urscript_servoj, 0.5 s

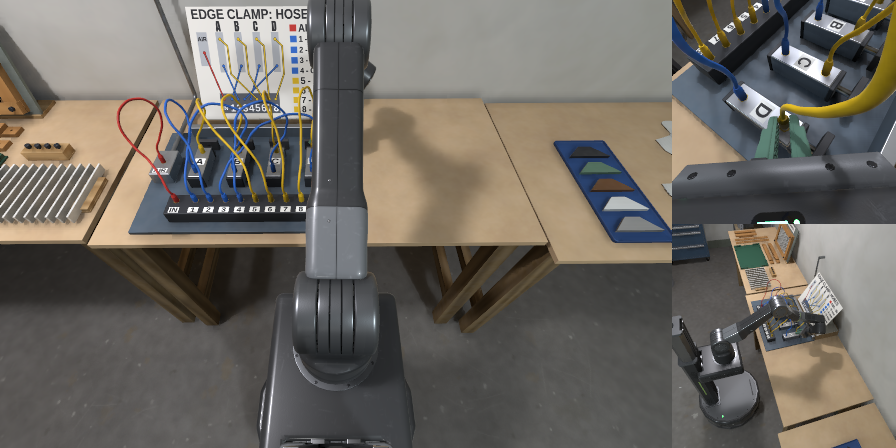R joints 1 67 47 34 99 -136, 624 59 899, -47 56 -68, 76 65 0, 12. Torso joints 483. Base. Head 0 55. Camera -95 0 1514, 57 0 -82, 0 -100 0
servoj([0.0152, 1.1637, 0.8290, 0.5884, 1.7303, -2.3794])
rq_move(226)
set_torso([0.483])
set_base([0.000, 0.000, 0.0000])
set_head([-0.0012, 0.9599])

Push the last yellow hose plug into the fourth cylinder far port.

servoj([0.0144, 1.1775, 0.8273, 0.5853, 1.7189, -2.3853])
rq_move(255)
